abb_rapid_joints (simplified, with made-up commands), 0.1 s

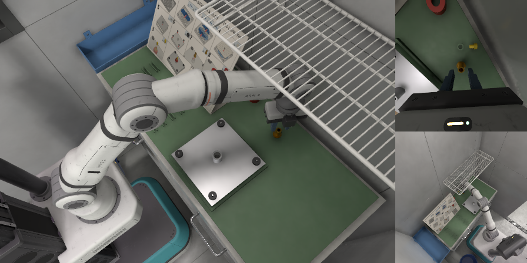R joints 20 38 73 0 69 100, 656 -221 80, 0 0 -100, 86 -50 0, 32. Torso joints 358. Base. Camera 262 -434 868, 21 41 -89, 80 -60 -9
MoveAbsJ [20.4,38.0,72.9,0.1,69.0,99.8], v10, fine, tool0;
g_MoveTo 32.4;
Set_torso [357.6];
Set_base [0.0,0.0,0.0];

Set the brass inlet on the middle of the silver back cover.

MoveAbsJ [20.5,38.4,73.6,0.2,67.8,99.7], v30, fine, tool0;
